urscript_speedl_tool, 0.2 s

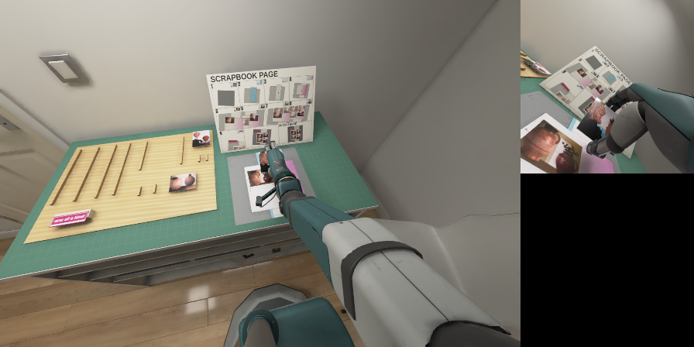R 35 490 400, -11 76 64, -13 -64 75, 72, tips 15 3 124, 21 90 125, 4 91 125. Base. Head 77 55. Camera 576, 0 82 57, 100 0 0

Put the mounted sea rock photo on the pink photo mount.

speedl(in_tool([0.000, 0.000, 0.000, 0.00, 0.00, 0.00]), a=5)
rq_move(70)
set_thumb([0.000, 0.000, 0.000])
set_index([0.000, 0.000, 0.000])
set_middle([0.000, 0.000, 0.000])
set_base([0.230, 0.002, 0.09])
set_head([0.00, 0.00])
